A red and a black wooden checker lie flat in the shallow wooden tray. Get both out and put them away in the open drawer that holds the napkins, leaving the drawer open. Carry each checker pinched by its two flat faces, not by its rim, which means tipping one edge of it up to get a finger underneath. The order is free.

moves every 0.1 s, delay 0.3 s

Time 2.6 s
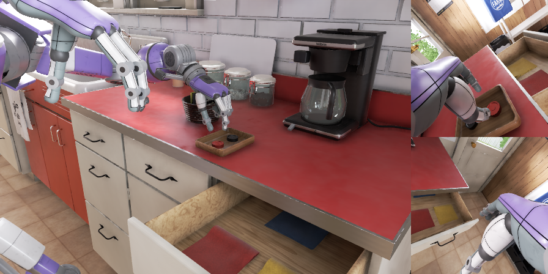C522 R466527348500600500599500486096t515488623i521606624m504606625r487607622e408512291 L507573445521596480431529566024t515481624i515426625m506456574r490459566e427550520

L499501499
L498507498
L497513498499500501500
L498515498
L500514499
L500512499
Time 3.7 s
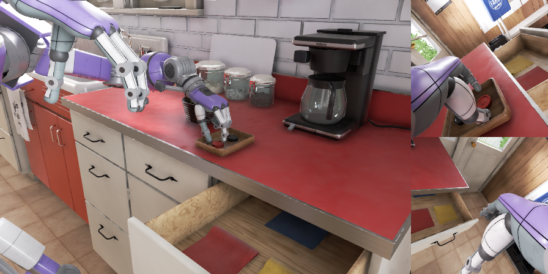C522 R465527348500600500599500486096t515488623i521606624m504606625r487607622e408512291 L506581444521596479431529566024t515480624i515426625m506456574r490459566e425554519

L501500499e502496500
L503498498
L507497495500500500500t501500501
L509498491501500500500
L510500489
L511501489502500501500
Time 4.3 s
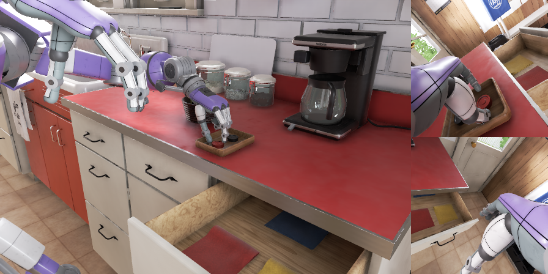C522 R466527348500600500599500486096t515488623i521606624m504606625r487607622e408512291 L507581444520596479431529567025t515481624i515426625m506456574r490459566e427553518

L509501492504500504500t500500499
L507502493507500507500
L505504495510500510500
L504505496511500512500
L502503498508500508500
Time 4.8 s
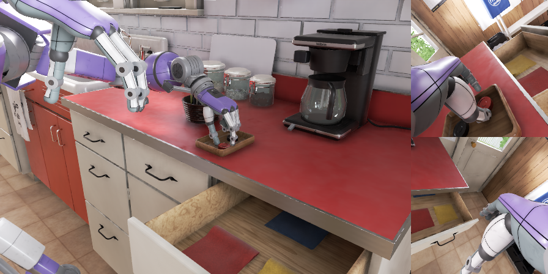C522 R466527348500600500599500486096t515488623i521606624m504606625r487607622e408511291 L512581439515598485430521568024t515481624i515426625m506456574r490459566e435552512

hold
hold
L500500500
Lt500498500i500502500
L499500500t500496500i500504500
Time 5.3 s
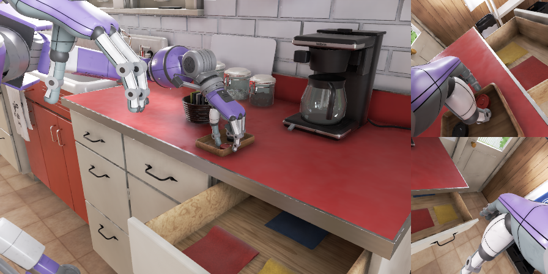C522 R466527348500600500599500486096t515488623i521606624m504606625r487607622e408511291 L513583438503600496429505570025t515481624i515426625m506456574r490459566e441550506

L498500501
Lt500497500i500504500
Lt500497500i500499500
L500500500499500499500t500499500i500501500
Lt500497500i500504500m500500498r500500498
Lm500500497r500500497
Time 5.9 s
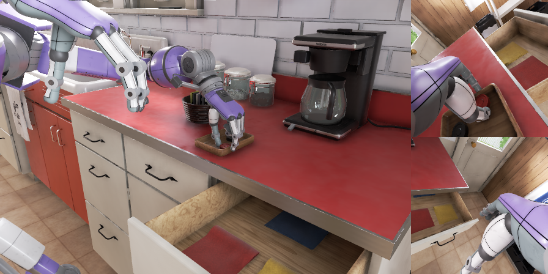C522 R466527348500600500599500486096t515488623i521606624m504606625r487607622e408512291 L512583439504600496429505570020t515477624i515429625m506456574r490459566e440550507

Lt500496499i500505499m500500497
L501499499502500503500t500495499m500500497r500500497
L502498499506500506500i501505499m500500497
L503497498509500509500r500499498
L503497497511500511500
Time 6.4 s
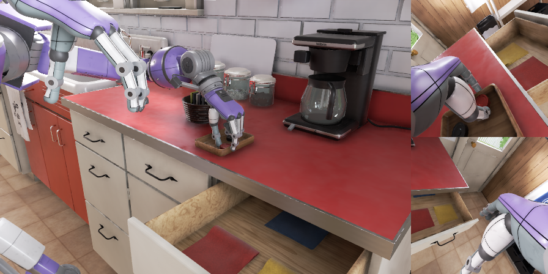C522 R466527348500600500599500486096t515488623i521606624m504606625r487607622e408512291 L512583439504600495429506570019t515477624i515429625m506456571r490459563e440549507

L503496496512500512500
L503497496513500512500
L503497497512500512500
L504497496511500511500
L504496496505500504500
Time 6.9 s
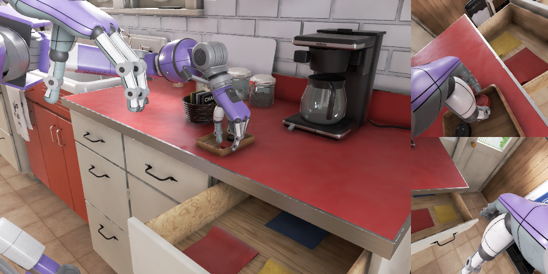C522 R466527348500600500599500486096t515488623i521606624m504606625r487607622e408511291 L513581438483597516430477568017t515476624i516430625m506456569r490458561e450542494

L505494495499500498500i500502500
L505493496493500492500i500502500
L505493495489500489500
L505494495487500488500t500499500i500502500
L505494495487500487500t499502501i499498501m500500506r500501505
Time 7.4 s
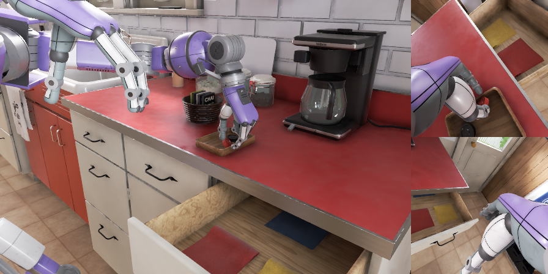C522 R466527348500600500599500486096t515488623i521606624m504606625r487607622e408512291 L515578436479596520431471567012t516472623i516434625m506456568r490458561e454539488

L503497497491500491500
L501499499496500496500i499498500
hold
L500500500
L500500500499500499500
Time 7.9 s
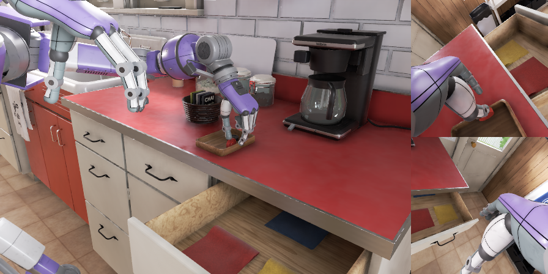C522 R466527348500600500599500486096t515488623i521606624m504606625r487607622e408512291 L518576433496600504428494570014t515474624i515432626m506457574r490459565e449544496

L501498499495500495500
L502496498492500491500
L500495500491500490500
L498495502491500491500
L495496505492500493500
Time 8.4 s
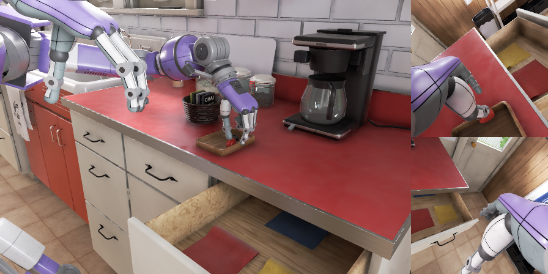C522 R466527348500600500599500486096t515488623i521606624m504606625r487607622e408512291 L519575432503600497428504570015t515474624i515432625m506456574r490459566e447546499

L493499508494500495500
L491505509496500496500
L492510508
L494514506498500499500
L497516504498500499500
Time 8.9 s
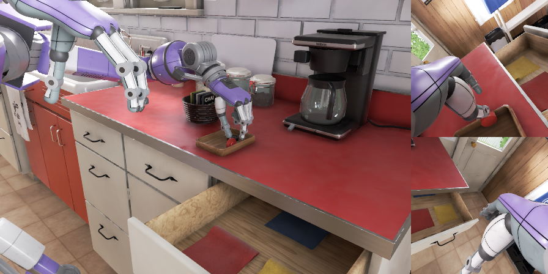C522 R466527348500600500599500486096t515488623i521606624m504606625r487607622e408512291 L516574435516598485430522568015t515474624i515432625m506456574r490459566e439551507

L499511501
hold
hold
hold
L501500504
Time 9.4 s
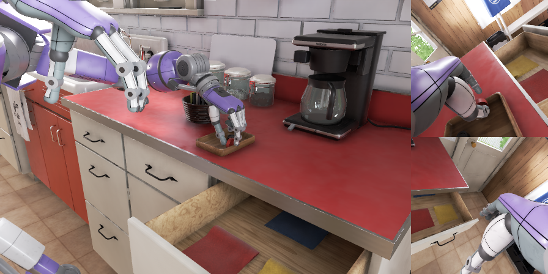C522 R466527348500600500599500486096t515488623i521606624m504606625r487607622e408512291 L515580436517597483430524567015t515474624i515432625m506456574r490459566e436554509

L503500507
L503500506
hold
hold
hold
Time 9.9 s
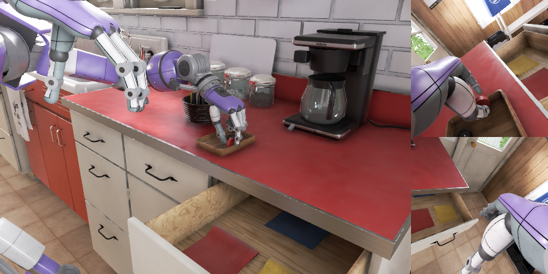C522 R466527348500600500599500486096t515488623i521606624m504606625r487607622e408512291 L516580438517597483430524568015t515474624i515432625m506456574r490459566e436554510

Lt500494500i500505500
hold
Li500505500
Lt500495500i500505500
Lt500496500i501505500
Lt500496500i501505500
Lt500495500i501505500
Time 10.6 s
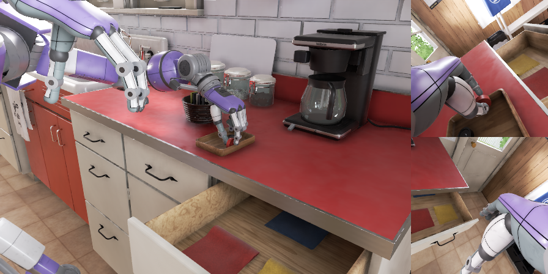C522 R466527348500600500599500486096t515488623i521606624m504606625r487607622e408512291 L516580438517597483430524568007t515469624i515437625m506456574r490459566e436554510

Lt500495500i500505500
Lt500499499i500502499
Lt501495498i501506498m500500498r500500499
Lt501493497i501507497m500500497r500500497
Lt501492498i501507498m500500497
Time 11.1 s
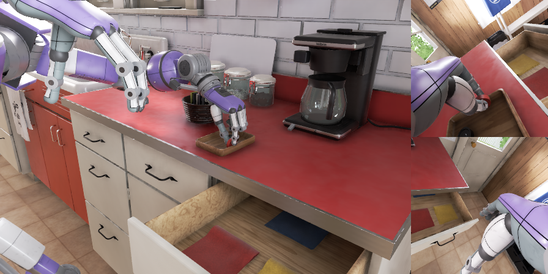C522 R466527348500600500599500486096t515488623i521606624m504606625r487607622e408512291 L516579438517597483430524568000t515464625i516443626m506456574r490459566e436554510

L500497500m500500497r500500497
L499492500501500500500m500500497r500500497
L500484500503500502500m500500497
L501476500505500505500m500500497r500500497
L501478499505500505500
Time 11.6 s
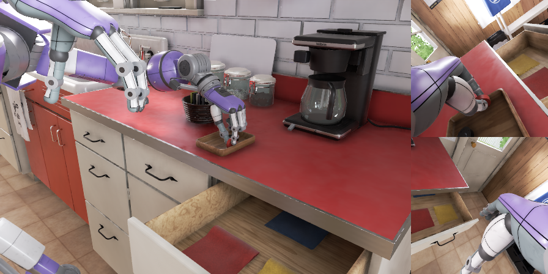C522 R466527348500600500599500486096t515488623i521606624m504606625r487607622e408512291 L515578438517597483430524568000t515464624i516444626m507456570r490459562e436553510

Lm500500497r499499498
L500498500
hold
Lm500500499r500499499
L497500493501500501500
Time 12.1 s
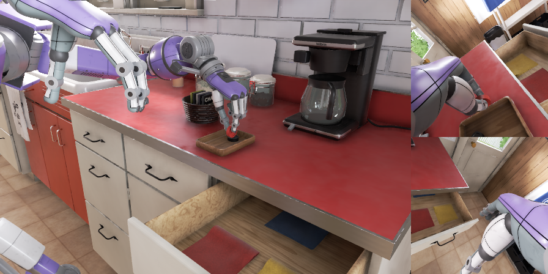C522 R466527348500600500599500486096t515488623i521606624m504606625r487607622e408512291 L515571439512599489429516569000t515464624i516444626m507456566r490458558e440548508

L491500482502500504500
L484501468503501506500e513495485
L478501457504501508500
L475501450504501509500
L475501449504500509500
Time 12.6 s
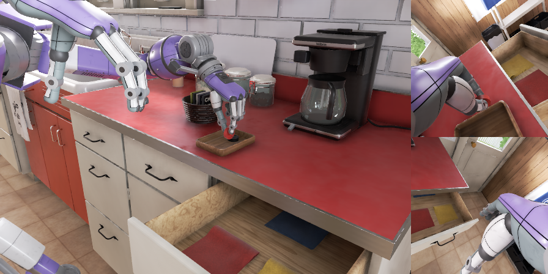C522 R466527348500600500599500486096t515488623i521606624m504606625r487607622e408512291 L512571432507599491429511569000t515464624i516444626m507456565r490458557e443547504

L475502449505500509500
L474502449505501510500
L475506450505501510500
L476513452505500511500e512497456
L479525458505500510500e508501460
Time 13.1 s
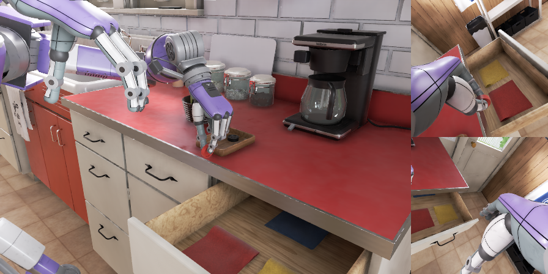C522 R466527348500600500599500486096t515488623i521606624m504606625r487607622e408512291 L498572405490599500429493570000t515464624i516444626m507456565r490458557e453545486

L484537466505501508500
L489547477505501507500
L494553487505501506500
L498556494504501504500
L500556498504501503500
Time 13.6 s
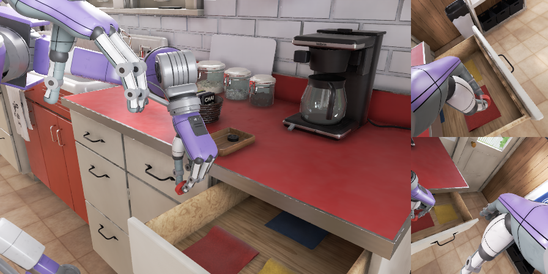C522 R466527348500600500599500486096t515488623i521606624m504606625r487607622e408512291 L487590385472595511433472569000t515464624i516444626m507456565r490458557e456548466

L500552500504501503500
L500547500503501503500
L501535500502500502500
L501527500e496507494
L500518500
